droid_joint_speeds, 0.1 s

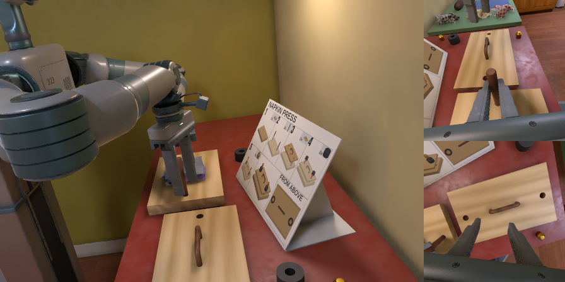R joints 92 54 -92 132 -92 90 -77, 466 -253 188, 5 -2 -100, -42 -91 0, 59. L joints 71 41 -99 130 53 -30 15, 432 -45 118, 7 -80 -59, -100 -9 0, 16. Torso joints 749. Base. Camera 557 -965 565, -2 93 -36, 99 -3 -14

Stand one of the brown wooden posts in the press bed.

[0.00, 0.00, 0.00, 0.00, 0.00, 0.00, 0.01, 0.54, -0.11, 0.04, 0.12, 0.06, -0.17, -0.12, 0.17, 1.00, 0.000, 0.000, 0.000, 0.00]
